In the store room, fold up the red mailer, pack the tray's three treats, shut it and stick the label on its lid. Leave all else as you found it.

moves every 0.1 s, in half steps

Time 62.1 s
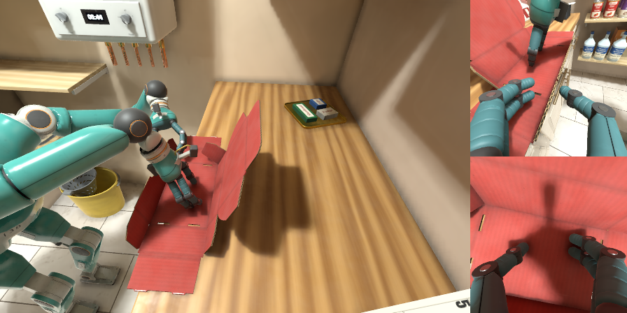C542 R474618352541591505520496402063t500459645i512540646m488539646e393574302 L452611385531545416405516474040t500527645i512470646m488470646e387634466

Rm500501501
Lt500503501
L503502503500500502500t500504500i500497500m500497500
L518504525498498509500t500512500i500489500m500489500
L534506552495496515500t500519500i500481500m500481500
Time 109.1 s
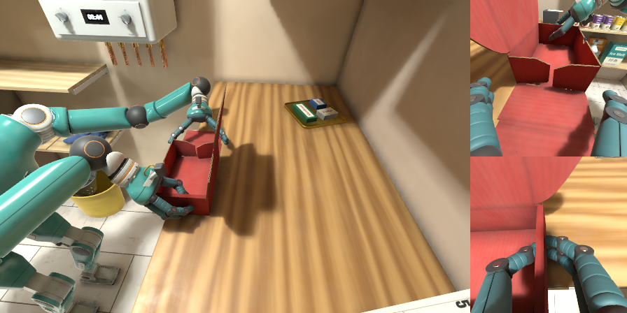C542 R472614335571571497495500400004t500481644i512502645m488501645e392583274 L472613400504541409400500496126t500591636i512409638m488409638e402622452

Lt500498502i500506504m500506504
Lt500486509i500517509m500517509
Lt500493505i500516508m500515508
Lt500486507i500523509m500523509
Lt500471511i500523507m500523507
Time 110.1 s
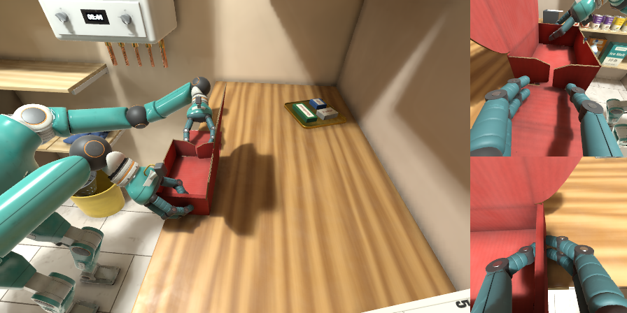C542 R472614335571571497495500400004t500481644i512502645m488501645e392583274 L472613400504541409400500496048t500533655i512468653m488467653e402622452

Lt500487498i500523497m500523497
Lt500488497i500522495m500522495
L500496500500498500500t500476492i500521495m500521495
L498470498504492501500t500477491i500512495m500512495e493486516
L493444497506484501500t500478491i500509496m500510496e493478524
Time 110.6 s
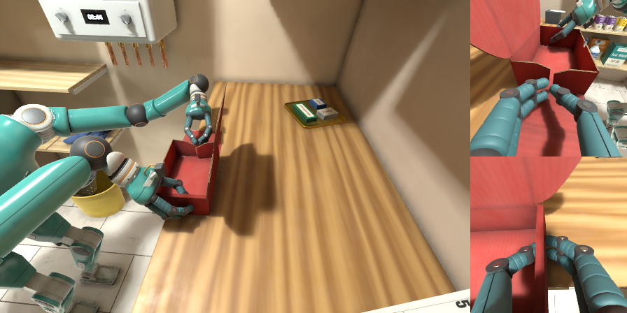C542 R472615335571571497496500400004t500481644i512502645m488501645e392583274 L472609400507543410400499492000t500507647i512493647m488493647e402621453

L491428496508480500500t500481490i500510495m500511495
L491432488510478500500t500471480i500522488m500522488
L493444450513474501500t500478486i500517491m500517491
L496460411513470503500t500486491i500511494m500511494
L501470389511474504500t500495497i500505498m500505498
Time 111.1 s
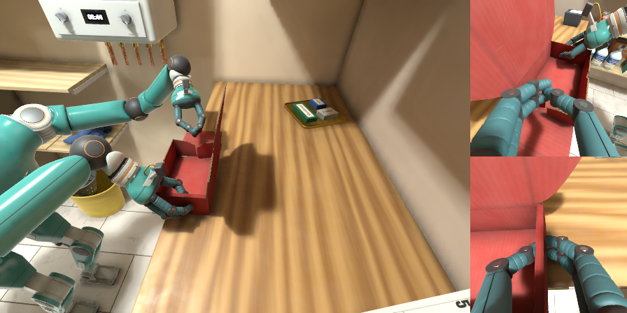C542 R472614335571571497495500400004t500481644i512501645m488501645e392583274 L471595387527552419405500469000t500499643i512496645m488496645e402615454

L505478388509480504500t500501500i500499500m500499500
L511484387507486503500t500504501i500497501m500497501
L513488386506492501500
L515490386504494501500
L513490396504494501500
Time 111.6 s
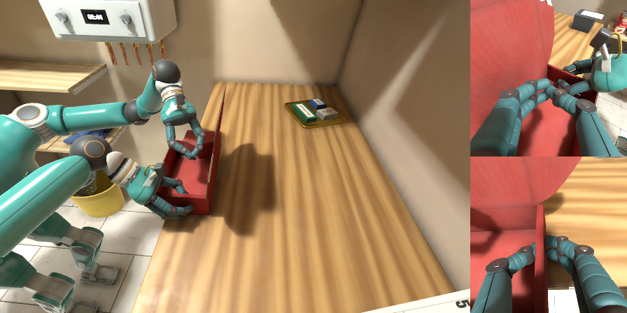C542 R472614335571571496495500400004t500481644i512501645m488501645e392583274 L475591356533558425409500459000t500503644i512494646m488494646e411608436

L508494435
L503498477
hold
hold
Rt500514494i500489495m500487493 L503510477500504500500
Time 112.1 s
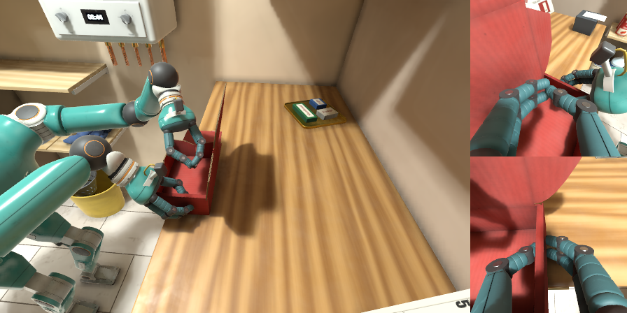C542 R472614335571571497496500400004t500481644i512502645m488501645e392583274 L476591351533559426409500459000t500503644i512493646m488494646e412606430

Rt500510497i500492497m500490495 L507522451500508500500
Rt500508498i500494498m500492496 L508526437500510500500t500499500
Rt500506498i500496498m500493497 L508526443500510500500i500501500
Rt500505498m500494497 L504526464m500501500
Rt500504499i500497499m500495498 L501528485m500501500
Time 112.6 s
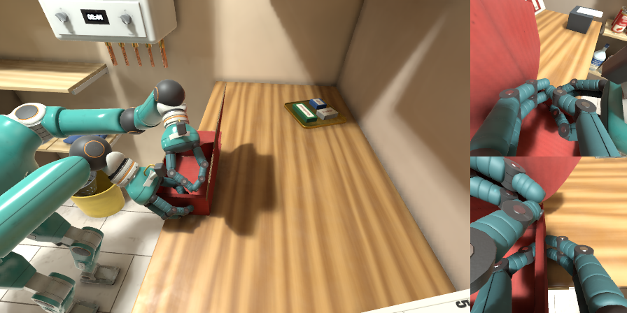C542 R472614335571571497495500400005t500480644i512502646m488502645e392583274 L477598338528559424406500465000t500502644i512494646m488493646e414607420

Rt500503499i500498499m500496498 L500530498
L500530502
Rt500502499 L500530500
Rt500504499i500495498m500495498 L500536500t500498499i500502499m500502499
Rt500504499 L500538500t500495498i500504498m500504498
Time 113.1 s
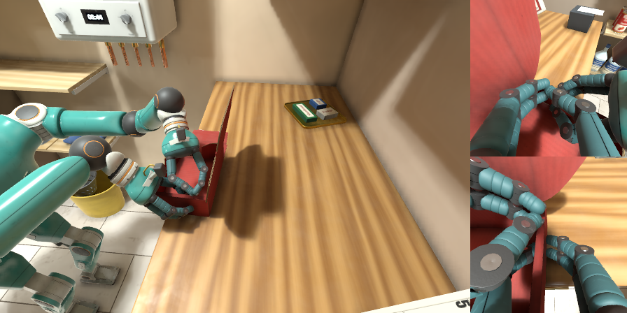C542 R472614335571571496495500400006t500479644i512503646m488502646e392583274 L477601338529557423406501465000t500502643i512494646m488493646e413611422

Rm500496498 Lt500495498i500505498m500506498
Rt500504499i500496499 Lm500506498
hold
hold
Rt500502499i500498499m500498499 L504540499t500489494i500510495m500512495
Rt500499500i500500499m500499500 L504542499t500480487i500517491m500519491
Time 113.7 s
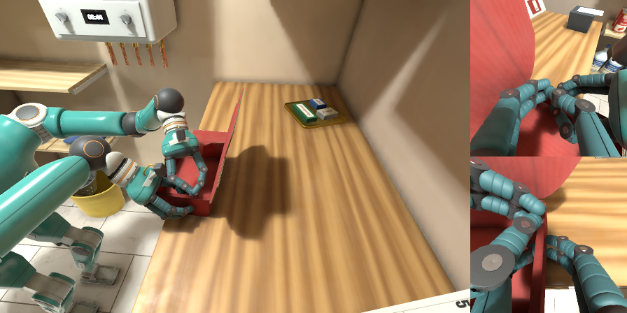C542 R472614335571571496495499400007t500479645i512503647m488502646e392583274 L477601338530556423406501465000t500501643i512495645m488492646e413612422

Rt500498500i500501500m500501500 Lt500476483i500520488m500523488
Rt500497500i500503500m500503500 L504542499i500519489
Rt500496500i500504500m500504500 Li500518490
Rt500497500 Lt500478485
Rt500501500i500502499m500503499 Lt500482488i500515492m500518491
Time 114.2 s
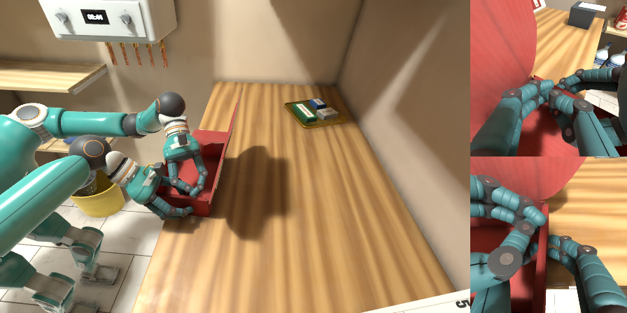C542 R472614336571571497496500400015t500475645i512508647m488506646e392583274 L477604338529557423406500465000t500495640i512500642m488497644e413613423

Rt500504500
Rt500505500i500507500m500508500
Rt500505500i500510500m500511501
hold
Rt500501501i500506500
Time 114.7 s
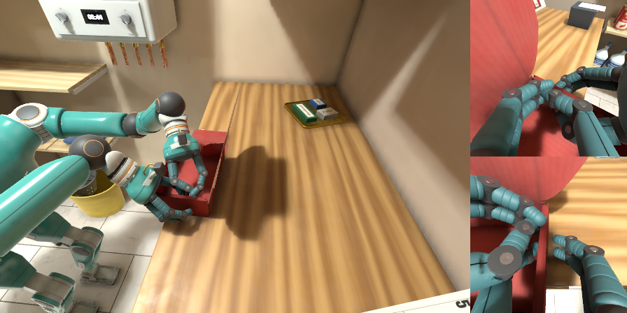C542 R472614336571571497496500400018t500480645i512516646m488516646e392583274 L477604338529557423406500465000t500495640i512500642m488497644e413613422

hold
R503504497
Rt500501500
hold
hold
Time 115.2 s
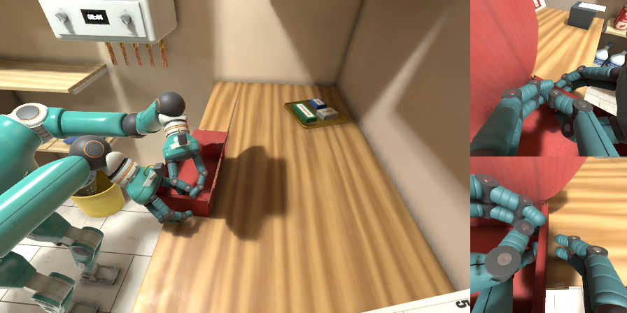C542 R472614335571571497496500400021t500480646i512518646m488518646e392583274 L477604338529557423406500465000t500495640i512500642m488497644e413613422

L502494500t500487490i500511494m500514492
L503470503t500504499i500497500m500500498
L499450513t500524504i500480503m500483502e502460502
L494448528500498500500t500530505i500476504m500480503e500466516
L489460552500494500500i500478504m500479503e496484538
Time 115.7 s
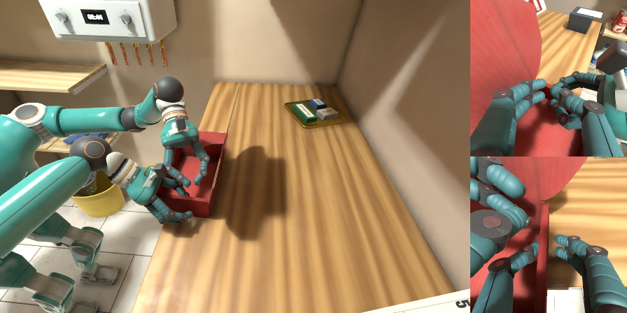C542 R472615335571571497495500400021t500481646i512518646m488518646e392583274 L476594344530559425407500463024t500521645i512480646m488480646e413606425

L485472571500490500500t500516503i500486502
L484476582500490500500
L482478576500492500500
L488486548t500501500
L495496515500498502500
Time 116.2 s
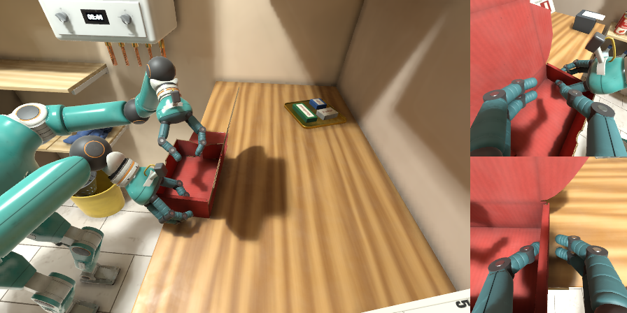C542 R472614335571571497496500400020t500481646i512518646m488518646e392583274 L473589359534559427409500458035t500527646i512474647m488474647e411607437

hold
hold
Rt500505500i500496500m500496500
hold
Rt500503500i500495500m500495500
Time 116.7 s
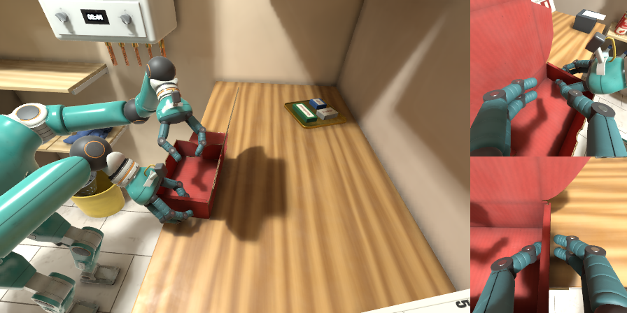C542 R473615335571571497496500400014t500484646i512516646m488515646e392583274 L473590359534559427410499457036t500527646i512474647m488474647e411607437

Rt500498500i500495500m500495500
Ri500495500m500495500
Rt500498500i500495500m500495500
Ri500495500m500495500
Ri500495500m500495500
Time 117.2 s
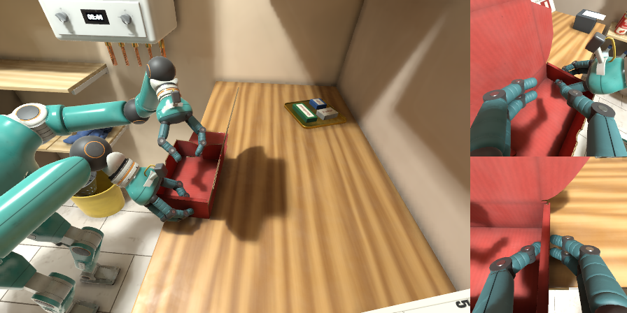C542 R473615335571571497495500400009t500482646i512509647m488508647e392583274 L473590359534559427410499457036t500527646i512474647m488474647e411607437

Ri500495500m500495500
Rt500506498i500496498m500497498
Rt500518492i500488494m500489494
Rt500529485i500481489m500482489
R498500500t500530483i500479487m500479488 L500500508
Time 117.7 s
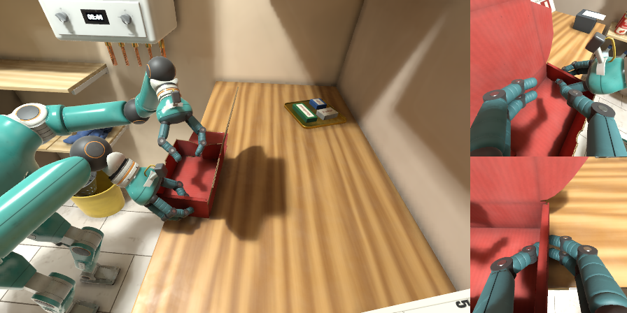C542 R473615335571571497495500400004t500485645i512506646m488505645e392583274 L473590359534559427410499457036t500527646i512474647m488474647e411607437

R494500501500496500500i500478488 L496506544498502498500
R492500502500492500500t500528484 L488512583493504497500
R494500501 L484514602491506496500
L485514604491506496500
L487514604491506498500
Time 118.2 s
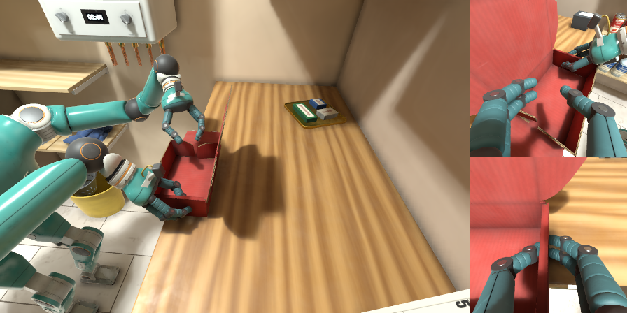C542 R471615335571571499499500400003t500486644i512506646m488505645e392583272 L469593382533553422408500461036t500527646i512474647m488474647e404614451

L486516602491506498500
L484516602491506498500
L485514596493506497500
L491508559495504497500
hold
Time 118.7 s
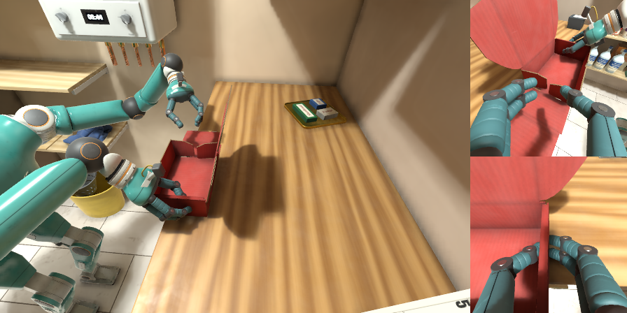C542 R471615336571571499499500400003t500486644i512506646m488505645e392583272 L465596403531547417406500465036t500527646i512474647m488474647e394620465

L502500500
hold
L500500500
hold
R498498502
R498496502
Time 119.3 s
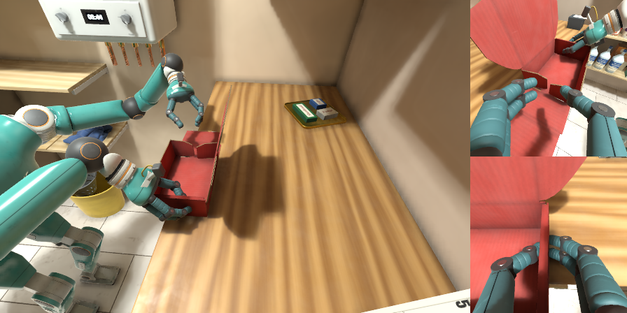C542 R471614336571571499499500400003t500486644i512506646m488505645e392583273 L465596403531547417406500465036t500527646i512474647m488474647e394620465

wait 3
Rt500515494i500489495m500489495
Rt500501500i500499500m500499500
Rt500499500i500501500m500501500
Rt500498500i500503500m500503500
Rt500497499i500504499m500503499
Rt500492500i500512500m500513500
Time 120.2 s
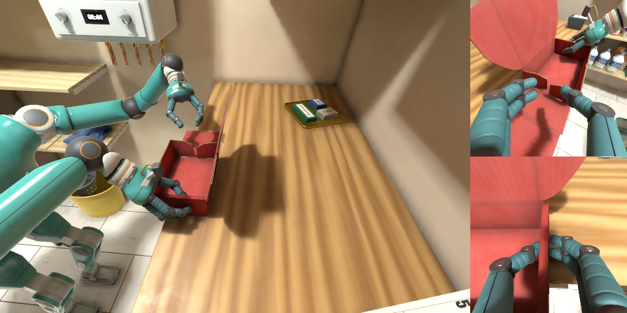C542 R471614336571571499499500400010t500482645i512509646m488508646e392583273 L465596403531547417406500465036t500527646i512474647m488474647e394620465

Rt500486500i500516500m500518500
Rt500490501i500514501m500516501
Rt500497501m500509501
Rt500501500
R498486502500502500500
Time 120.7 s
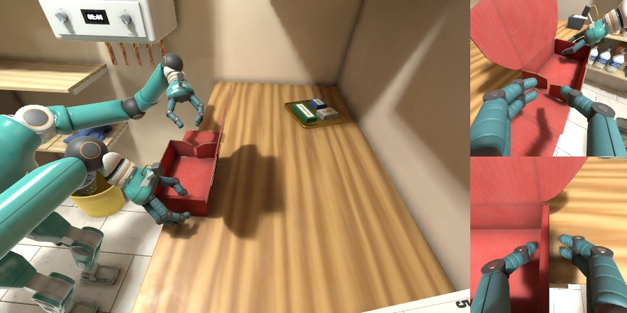C542 R471614336571571499499500400036t500472646i512525647m488525647e392583273 L465596403531547417406500465036t500527646i512474647m488474647e394620465

R495460505500506500500i500501500m500501500
R494436510e494462518
R495422513500496498500e491456516
R496434530500486492500
R502470555500476482500
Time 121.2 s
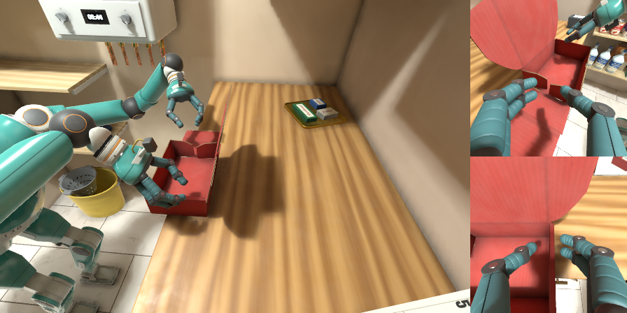C542 R470599339573569501501500400036t500473645i512526647m488526647e391575276 L465595403531547417406500465036t500527646i512474647m488474647e394619465

R509500578490470484500
R514512589470474494500
R512508573466482502500
R504504536
hold
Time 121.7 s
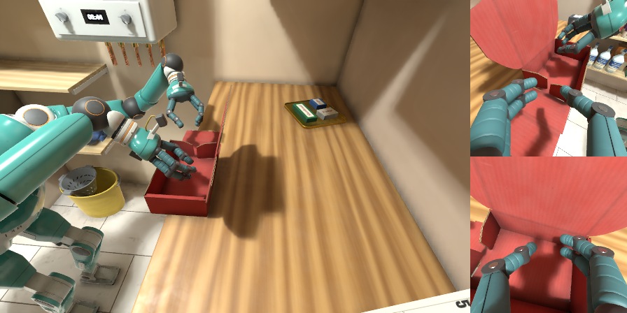C542 R472600357576565503520482404036t500473645i512526647m488526647e393574290 L465596403531547417406500465036t500527646i512474647m488474647e394619465

hold
R500500500500500500500
R500502502 L500502502
L500502500e497494505
R502502500e500492498 Le493492506
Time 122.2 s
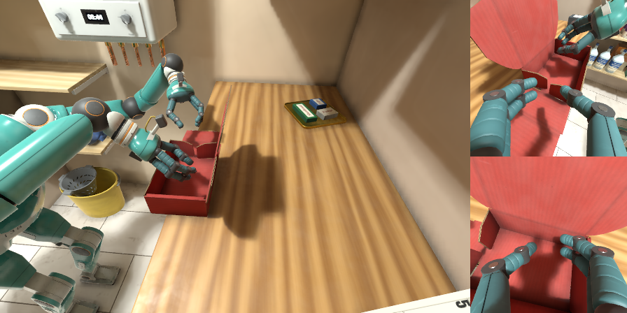C542 R472600357576565503520482404036t500473645i512526647m488526647e393574290 L465596403531547417406500465036t500527646i512474647m488474647e394619465

Re500486498 L500502500e493490504
Re500484498 Le490490502
R500504500e499484496 Le490488502
Re499480496 Le488484503
Re500480498 L500504500500500502500e486484503
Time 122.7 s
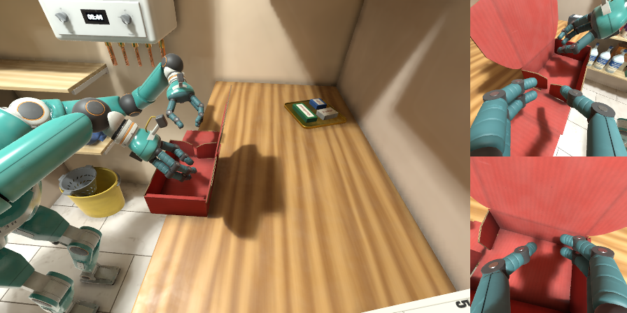C542 R472600357576565503520482404036t500473645i512526647m488526647e393570289 L465596403531547417406500465036t500527646i512474647m488474647e391616466

Re498478498 L500502500e486482503
Re498480498 Le488484501
R502500500e498478498 Le486482501
Re496478501 L500500500e485480499
Re496478501 Le485482499
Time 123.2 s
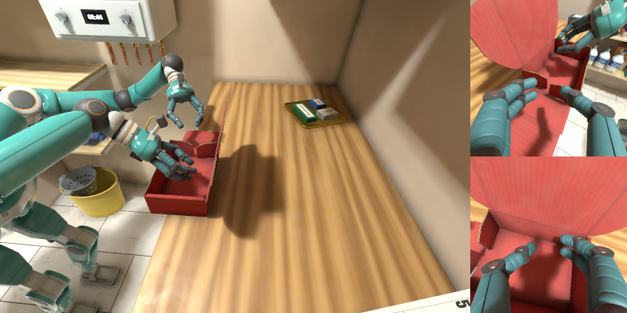C542 R472600357576565503520482404036t500473645i512526647m488526647e392564289 L465596403531547417406499465036t500527646i512474647m488474647e387611466

R500498500e496480501 L500500500e488484501
Re496486501 Le492488500
R500498500 L500498500
Re498494500 L500496500e498494498
hold
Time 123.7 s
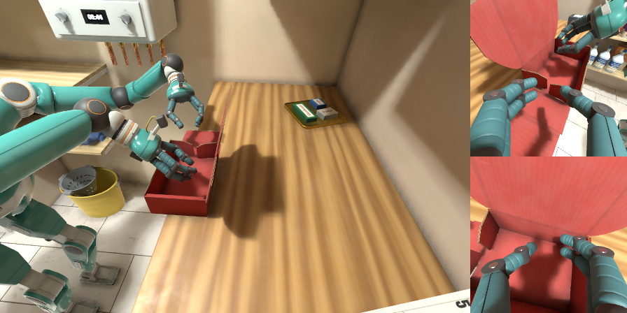C542 R472601357576565503520482404036t500473645i512526647m488526647e391561290 L465596403531547417406499465036t500527646i512474647m488474647e386608466

hold
L500502500
hold
hold
R500526500499502515500 L484534522500492498500t500502500i500498500m500498500
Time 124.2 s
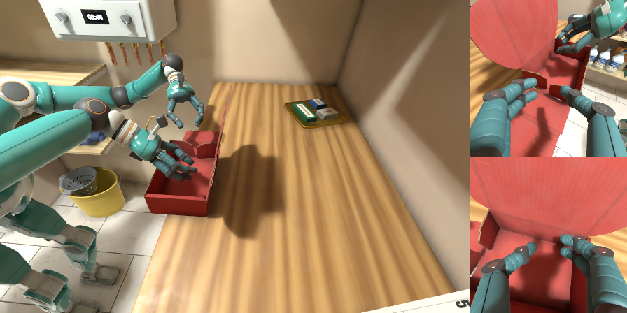C542 R472600357575566503520482404036t500473645i512526647m488526647e391560290 L465596403531547417407499464036t500527646i512474647m488474647e386608466

R502552500499504531500 L471568544500480498500
R501566504498506537500 L464572551502468500500
R501560504500506535500 L465550543504458499500
R500552500501504522500 L465530535505446497500
R502540498 L468516530505438495500e422506544
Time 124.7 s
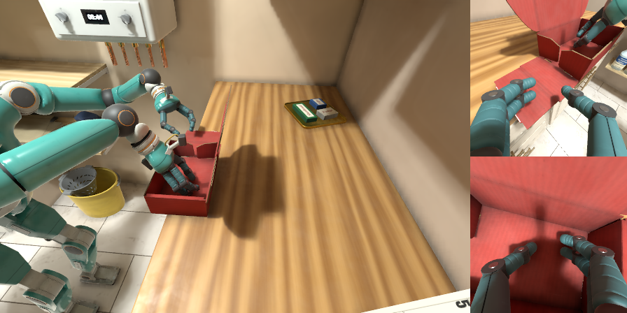C542 R472617357555584500520487403036t500473645i512526647m488526647e393567299 L456611415561549437427503431040t500529646i512472647m488472647e364617479

R500532498 L469508527505434495500e441508528
R500528500 L471508527505434495500e463516510
R500528498 L476514530507434494500e484526493
R501526496497500503500t500497502 L479520533509436494500
R501526494t500496502 L480544531511450495500
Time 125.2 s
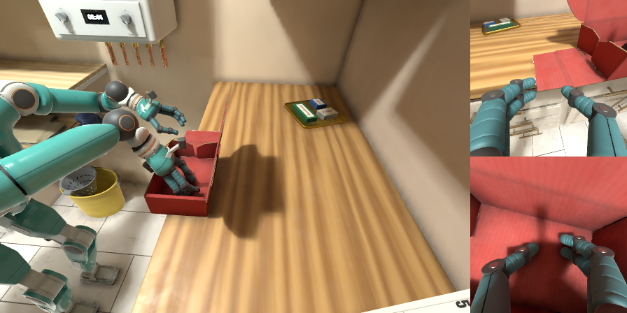C542 R472618358556583501520488403033t500476644i512526647m488527646e393568298 L449615424587547485477511403040t500529646i512472647m488472647e354623481

Rt500495503 L485568526514466497500
Rm500499500 L509554514510482500500
Rt500494503 L535520502e522504489
Rt500493503 L549504499e533492491
Rt500492503 L547500498e532492489
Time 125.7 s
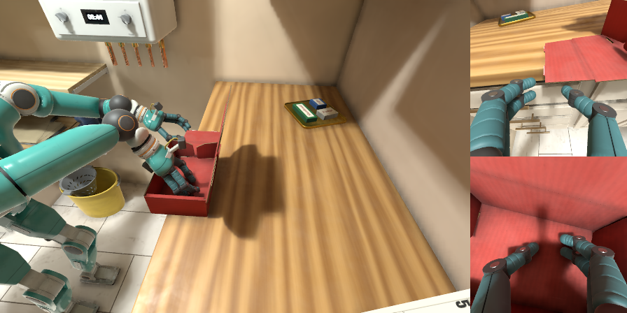C542 R472618358556583502520488403033t500476645i512526647m488526646e393569298 L455624427588547498488517402040t500529646i512472647m488472647e355628477

Rt500492503 L532476497498500500500e529486493
Rt500492503 L518450496493500497500
R501528496t500491503 L508434490476494493500
L506434482457488489500
Rt500491502 L504448472444482490500e520540454
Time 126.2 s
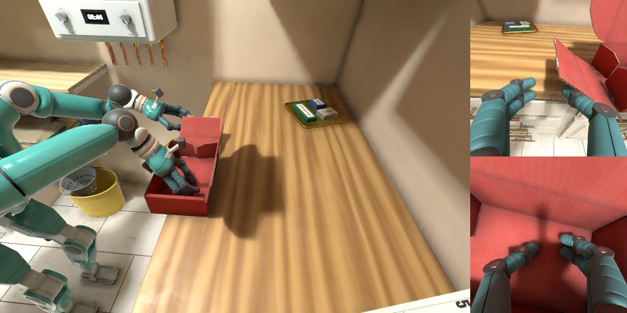C542 R472618357556583502520488403034t500475645i512526647m488526646e393569298 L458610424591541493494495400040t500529646i512472647m488472647e362628473

Rt500490502 L503464467441480491500e520548444
L502476463439480493500e516554435
L502482463438482496500e514554425
Rt500490503 L503484458440482497500t500501500e515560402
Rt500490503 L504488454443484501500e517566365
